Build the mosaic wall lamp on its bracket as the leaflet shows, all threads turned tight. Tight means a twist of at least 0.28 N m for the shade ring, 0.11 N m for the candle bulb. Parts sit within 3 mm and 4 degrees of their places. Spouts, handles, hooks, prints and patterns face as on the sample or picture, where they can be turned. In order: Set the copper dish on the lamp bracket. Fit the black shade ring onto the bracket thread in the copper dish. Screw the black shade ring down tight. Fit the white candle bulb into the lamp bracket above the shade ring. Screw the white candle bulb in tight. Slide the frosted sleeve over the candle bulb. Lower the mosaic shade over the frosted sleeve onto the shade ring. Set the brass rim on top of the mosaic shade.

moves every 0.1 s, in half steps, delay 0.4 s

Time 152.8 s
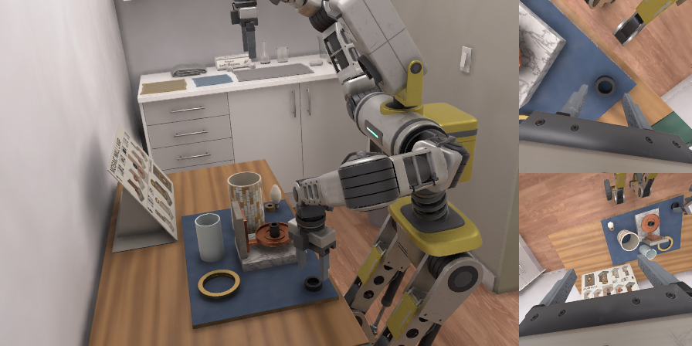C525 R489561589500600500515500401110e548540613 L519676479501600500564500423062e537589418

L500504500
hold
hold
L500500500500500500477
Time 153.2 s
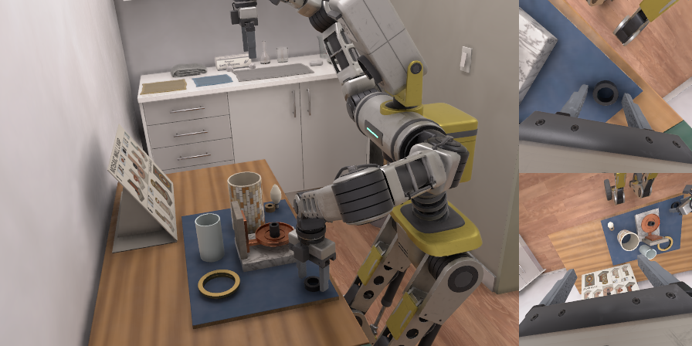C525 R489561589500600500515500401110e548540613 L519683479501600500564500423062e535592419

hold
hold
hold
L500492500500498500500
L500480500500496500495
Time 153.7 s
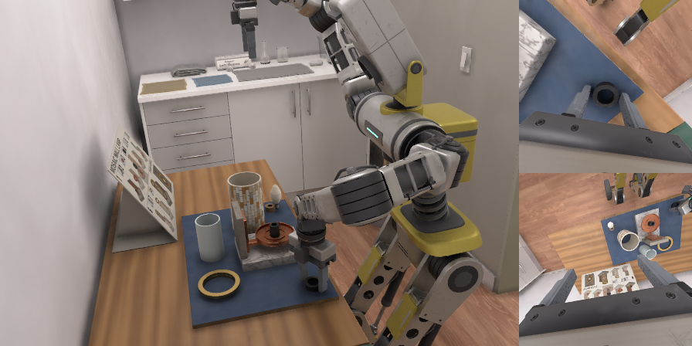C525 R489561589500600500515500401110e548540613 L519683479500600500564500423043e535592419

L495462508500488500500
L488444522500478500500
L477436543500472500500
L467438560500470500500e468460548
L461446574500472500500
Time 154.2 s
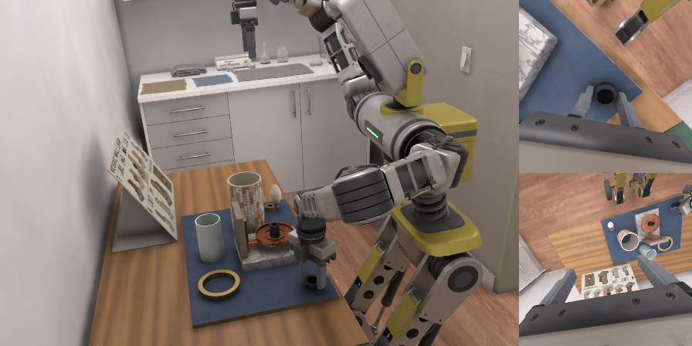C525 R489561589500600500515500401110e548540613 L519679480500600500568500426042e536590418

L458452580500472500500
L458456580500472500500
L458458580501472502500
L458464580501472502500
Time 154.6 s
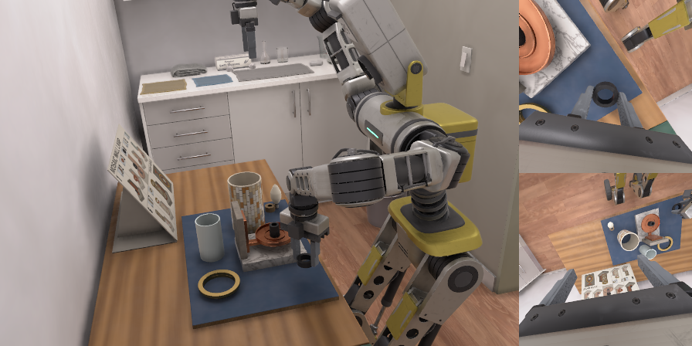C525 R489561589500600500515500401110e548540613 L513666492500600500582500442042e530582428

L458472580500470500500
L465490569500470500500
L476512545501472502500
L486524523501478502500e490506530
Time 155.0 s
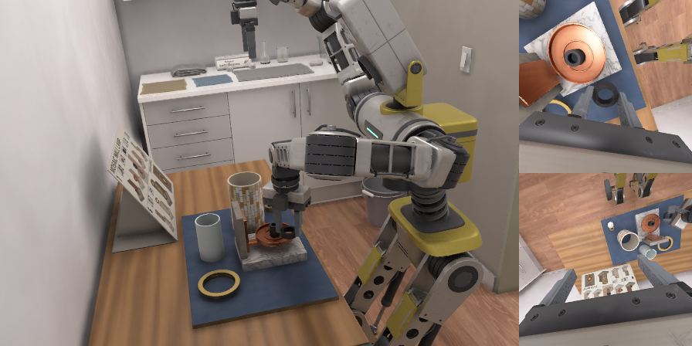C525 R489561589500600500515500401110e548540613 L505657507500600500591500458042e523579443

L494526509500486500500
L497518502500494500500
L500508500
hold
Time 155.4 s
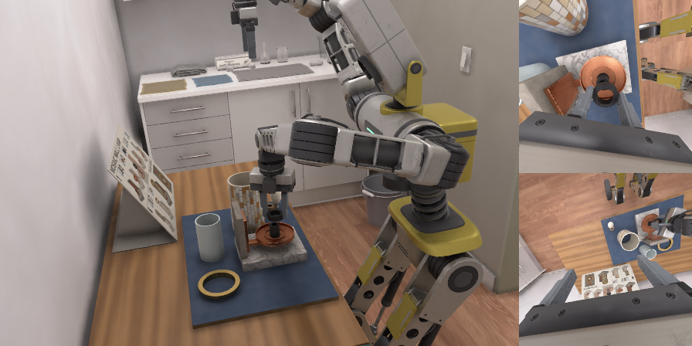C525 R489561589500600500515500401110e548540613 L498657520500600500598500479042e519580455

hold
hold
L500502500
L500506500
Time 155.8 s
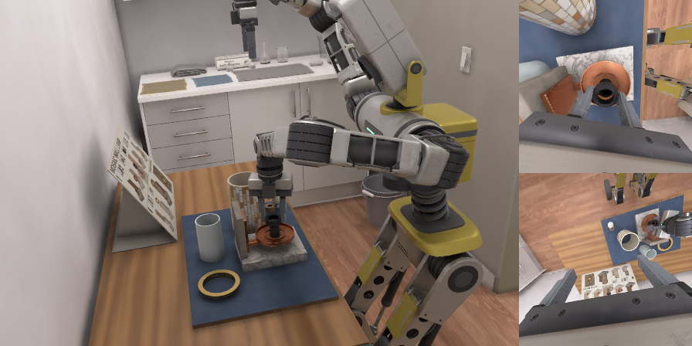C525 R489561589500600500515500401110e548540613 L498660520500600500599500483042e518581456

L502510499
L502510499
L500510500
L500510500
L499510498
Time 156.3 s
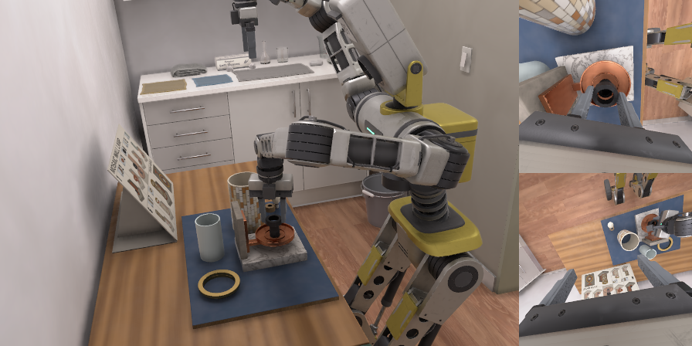C525 R489561589500600500515500401110e548540613 L498661520500600500599500483042e518581456

L499510498
L500510500
L501510502
L500510500
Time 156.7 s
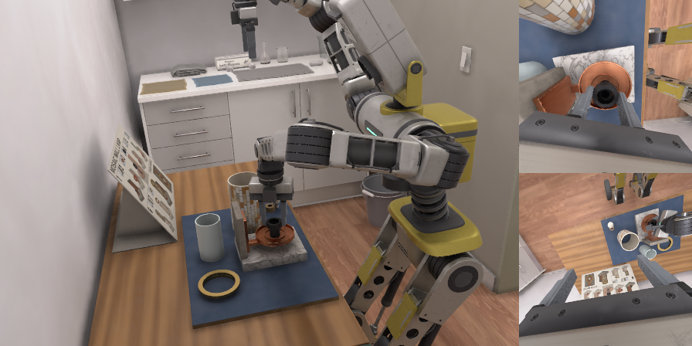C525 R489561589500600500515500401110e548540613 L498663520500600500599500483042e518583456

L500512500
L500512500
L500510500
L500510500
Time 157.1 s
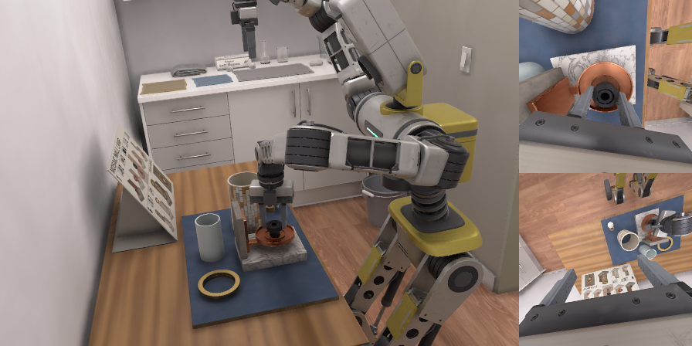C525 R489561589500600500515500401110e548540613 L498666520500600500599500483042e517584456

L500510500
L500508500
hold
L500500500
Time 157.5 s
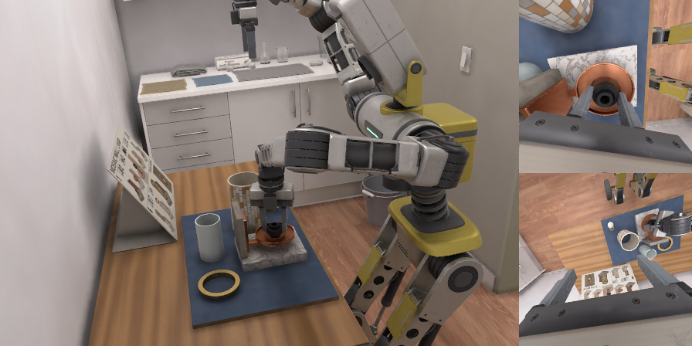C525 R489561589500600500515500401110e548540613 L498668520500600500599500483042e517585456

hold
hold
hold
hold
hold
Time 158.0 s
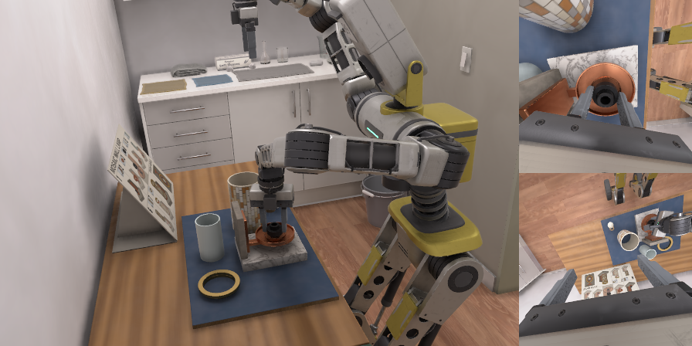C525 R489561589500600500515500401110e548540613 L498668520500600500599500483042e517585456

L500500500500540500500
L500500500500578500500
L500500500500594500500
L500500500500596500500
L500500500500596500500
L500500500500596500500e499506498
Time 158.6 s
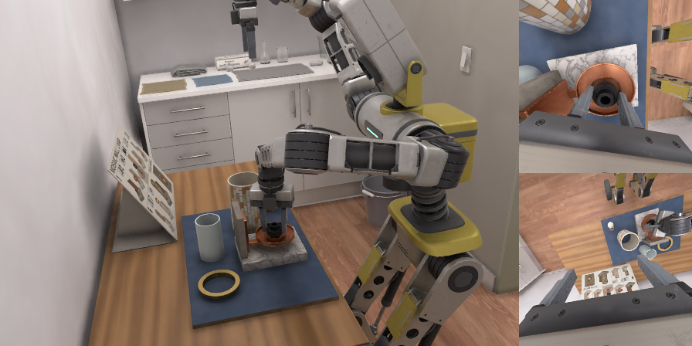C525 R489561589500600500515500401110e548540613 L498668520500600500593500464042e517587456

L500500500500596500500
L498500501500596500500
L498500501500596500500
L498500501500596500500
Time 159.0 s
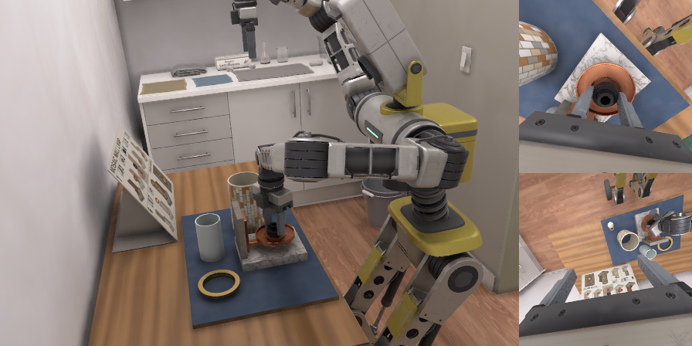C525 R489561589500600500515500401110e548540613 L498668520500600500540500408042e516589455

L498500501500596500500
L498500501500596500500e500502500
L499500503500596500500
L499500503500588500500
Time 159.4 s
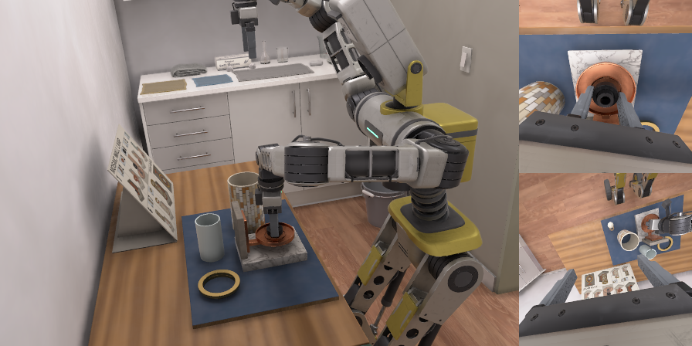C525 R489561589500600500515500401110e548540613 L498668520500600500470500405042e516592454

L499500503500556500500
hold
L499500503500504500500
hold
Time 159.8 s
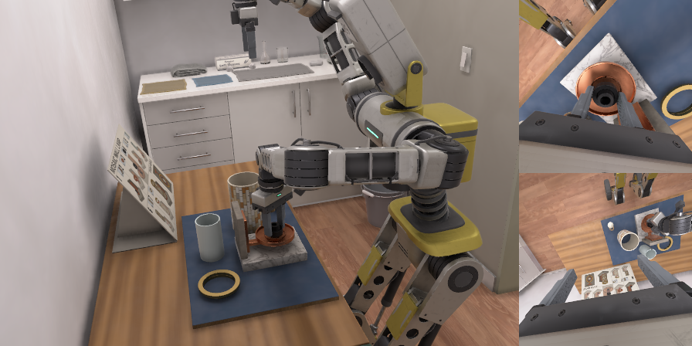C525 R489561589500600500515500401110e548540613 L498668520500600500416500446042e516593453

hold
L499500503500500500512
hold
hold
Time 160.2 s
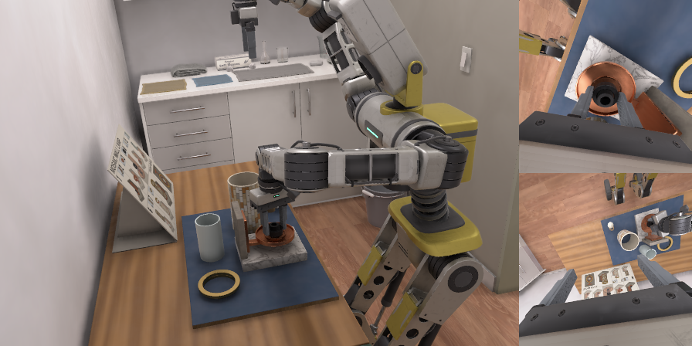C525 R489561589500600500515500401110e548540613 L498668520500600500411500454042e516593453

L500500500500498500500
L502500499500492500500
L500500500500456500500
L500500500500416500500
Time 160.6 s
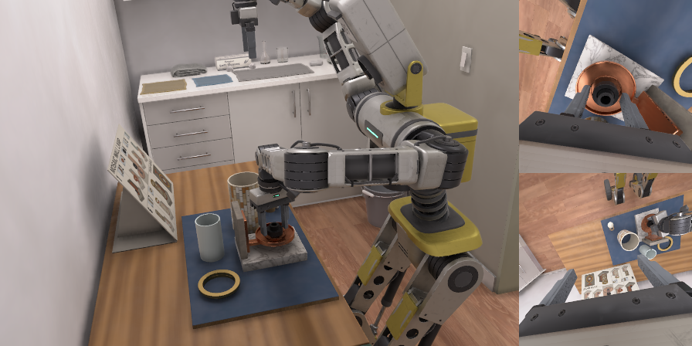C525 R489561589500600500515500401110e548540613 L498668520500600500411500455054e516593453

L500500500500396500500e500488504
L500500500500394500500
L500500500500394500500
L500500500500394500500
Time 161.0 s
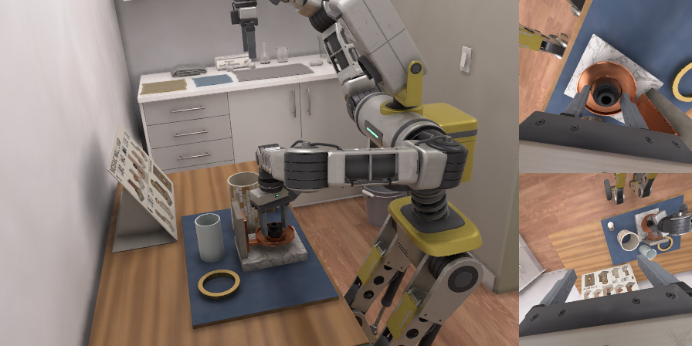C525 R489561589500600500515500401110e548540613 L498668520500600500430500429054e516593453

L500500500500392500500e502486503
L500500500500392500500
L500500500500394500500
L500500500500394500500
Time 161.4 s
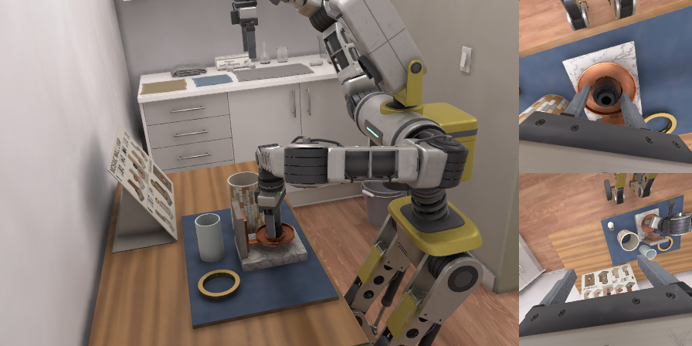C525 R489561589500600500515500401110e548540613 L498668520500600500501500400054e516591454

L500500500500394500500
L500500500500394500500e503480505
L500500500500392500500
L500500500501392502500
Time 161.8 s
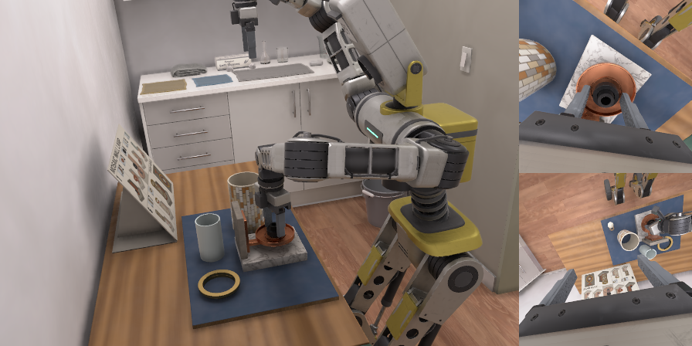C525 R489561589500600500515500401110e548540613 L498668520500600500572500431054e516588455

L500500500500394500500
L500500500500394500500
L500500500500394500500
L500500500500394500500e505478511
